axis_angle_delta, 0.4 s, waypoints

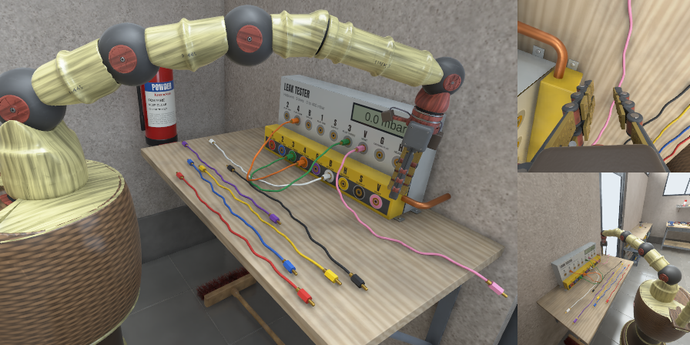R 632 -551 125, -3 13 -99, -98 -18 0, 30. Base. Camera -184 -795 527, 69 58 -43, 66 -75 4

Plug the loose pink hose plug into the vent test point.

position: -0.2 -0.3 -1.2; rotation: 0.03 0.04 -1.00 2.0
base: 0.0 0.0 0.0
